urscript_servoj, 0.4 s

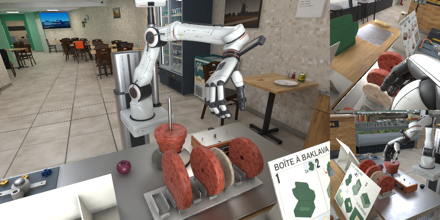R joints -23 20 75 -66 94 95, 717 123 275, 39 11 -91, 8 -99 -9, 58, tips 21 27 177, 30 106 178, 6 106 178, -18 107 173, -39 110 155. Torso joints 468. Camera 1181 -394 571, -82 41 -40, 46 88 -4
servoj([-0.4044, 0.3535, 1.3084, -1.1590, 1.6354, 1.6659])
rq_move(146)
set_thumb([0.021, 0.027, 0.177])
set_index([0.030, 0.106, 0.178])
set_middle([0.006, 0.106, 0.178])
set_ring([-0.018, 0.107, 0.173])
set_little([-0.039, 0.110, 0.155])
set_torso([0.468])

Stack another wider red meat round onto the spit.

servoj([-0.4477, 0.6730, 0.9900, -1.3076, 1.9405, 1.5649])
set_thumb([0.022, 0.027, 0.177])
set_middle([0.006, 0.106, 0.177])
